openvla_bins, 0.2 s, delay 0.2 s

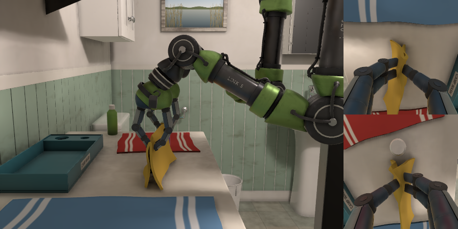R -26 39 993, -5 98 17, 99 7 -11, 2, tips 0 -9 145, 12 10 145, -12 10 146. L -48 70 808, -5 98 18, -100 -6 6, 2, tips 0 8 144, 12 -11 146, -12 -11 146. Base. Camera 318, 0 -99 -17

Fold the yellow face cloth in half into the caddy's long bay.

107 102 124 129 125 135 0 128 127 128 128 129 128 128 128 128 107 102 125 129 121 136 0 128 128 128 128 128 128 128 128 128 128 128 128
